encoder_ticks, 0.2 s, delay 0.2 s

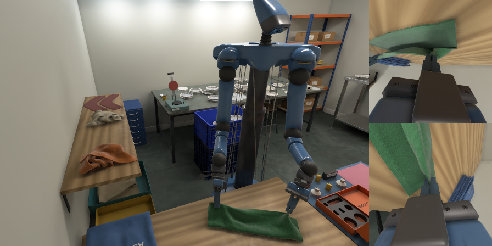R joints -2 22 71 3 -49 -94, 720 -186 872, 69 6 -73, 72 6 69, 5. L joints 2 17 78 27 -58 140, 678 149 882, 62 -37 -70, 51 86 0, 4. Torso joints 718. Base. Camera 1455 -144 1676, -87 -24 -44, -25 97 -2
2027,2294,2852,2081,1492,979,5,2070,2240,2940,2359,1393,3644,4,718,0,0,2048

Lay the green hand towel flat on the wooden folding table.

2030,2242,2859,2085,1558,971,0,2068,2197,2943,2370,1430,3624,1,718,0,0,2048
